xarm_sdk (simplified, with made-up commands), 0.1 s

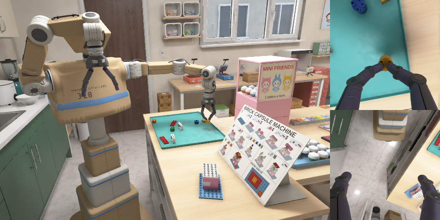R 342 -55 419, 0 0 -100, 0 100 0, 126, tips 0 -74 146, 0 74 147. L 314 647 96, -1 0 -100, 59 81 0, 6, tips 0 11 146, 0 -11 148. Base. Camera 1234 -363 629, -77 55 -33, 60 80 -4
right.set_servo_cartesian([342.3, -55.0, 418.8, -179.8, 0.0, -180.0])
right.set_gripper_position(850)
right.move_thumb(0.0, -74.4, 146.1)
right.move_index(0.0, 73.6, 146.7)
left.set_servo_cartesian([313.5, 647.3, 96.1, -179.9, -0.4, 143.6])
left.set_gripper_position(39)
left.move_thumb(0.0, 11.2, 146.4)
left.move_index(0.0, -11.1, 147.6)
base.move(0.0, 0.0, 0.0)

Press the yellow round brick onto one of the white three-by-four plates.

right.set_servo_cartesian([342.3, -55.0, 418.4, -179.9, -0.2, -180.0])
left.set_servo_cartesian([342.3, 618.9, 100.2, -180.1, 0.0, 142.1])
left.set_gripper_position(0)
left.move_thumb(0.0, 4.1, 143.4)
left.move_index(0.0, 0.8, 142.6)
